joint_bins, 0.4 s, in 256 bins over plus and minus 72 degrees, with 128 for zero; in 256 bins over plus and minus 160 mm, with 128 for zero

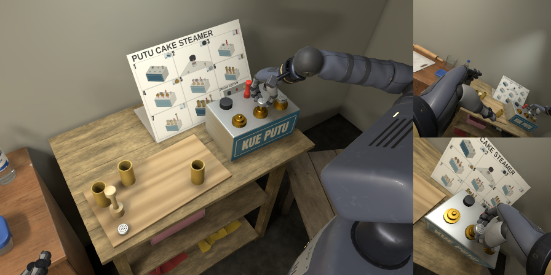R joints 125 93 -114 129 67 -77 53, 438 -404 178, 0 0 -100, 96 -27 0, 23, tips 15 27 124, 24 65 125, 6 66 125, -10 43 56, -22 42 51. L joints 28 43 48 133 100 -97 74, 350 292 401, 22 -92 -32, -97 -18 -15, 96, tips 15 12 123, 21 -106 124, 4 -106 125, -13 -107 122, -28 -104 102. Torso joints 622. Camera 133 315 859, 38 -54 -75, -80 -59 2

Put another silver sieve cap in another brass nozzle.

127 128 128 128 128 128 128 22 128 128 128 128 128 128 128 128 128 128 128 128 128 128 128 128 128 128 128 128 128 128 255 128 128 128 128 128 128 128 128 128 128 128 128 128 128 128 128
